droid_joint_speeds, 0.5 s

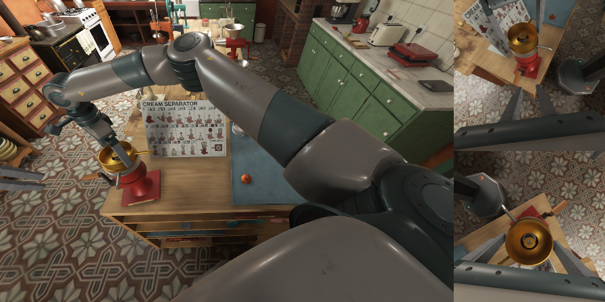R joints 95 -2 -106 65 -79 78 132, 669 99 1102, 0 0 -100, 92 40 0, 128. L joints 101 56 -113 88 -55 61 114, 649 316 1131, 4 -50 -86, -100 -8 0, 36. Torso joints 881. Base. Head -32 50. Camera 123 -37 1601, 54 -34 -77, -53 -85 0

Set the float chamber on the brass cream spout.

[0.16, 0.23, 0.05, 0.15, 0.06, 0.13, -0.11, 0.00, 0.00, 0.00, 0.00, 0.00, 0.00, 0.00, 0.00, 0.72, 0.000, 0.000, 0.000, 0.000, 0.00, 0.00]
